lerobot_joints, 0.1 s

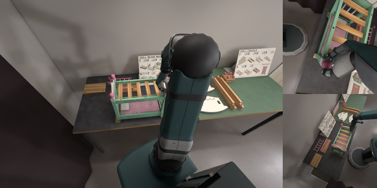R joints 32 13 113 54 -78, 384 -237 339, -42 -43 -80, 55 58 -60, 23, tips 16 27 124, 22 66 125, 4 66 125. Torso joints 727. Base. Camera 9 138 895, 57 -29 -77, -45 -89 0
{"j1.pos": 31.9, "j2.pos": 13.5, "j3.pos": 112.6, "j4.pos": 54.3, "j5.pos": -77.9, "grip.pos": 24, "thumb_x.pos": 15.7, "thumb_y.pos": 27.4, "thumb_z.pos": 124.1, "index_x.pos": 21.9, "index_y.pos": 65.6, "index_z.pos": 125.3, "middle_x.pos": 4.3, "middle_y.pos": 66.0, "middle_z.pos": 125.1, "t1.pos": 727.4, "forward.pos": 0.0, "left.pos": 0.0, "turn_left.pos": 0.0}

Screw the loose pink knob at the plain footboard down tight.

{"j1.pos": 34.0, "j2.pos": 15.1, "j3.pos": 110.3, "j4.pos": 54.4, "j5.pos": -49.4, "grip.pos": 9, "thumb_x.pos": 15.7, "thumb_y.pos": 36.9, "thumb_z.pos": 121.6, "index_x.pos": 20.9, "index_y.pos": 60.2, "index_z.pos": 123.8, "middle_x.pos": 4.0, "middle_y.pos": 60.5, "middle_z.pos": 123.5, "t1.pos": 727.5, "forward.pos": 0.1, "left.pos": 0.0, "turn_left.pos": 0.0}
